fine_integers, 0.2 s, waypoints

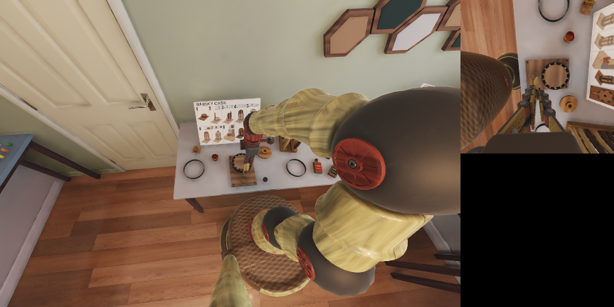R 361 -8 250, 0 0 -100, 99 -17 0, 6. Base. Camera 38 174 941, 48 -13 -87, -26 -97 0
36111,-764,24999,24001,20212,-42,562,0,0,0

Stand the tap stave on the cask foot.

36133,-970,24985,24009,20208,-51,0,3,-5,1
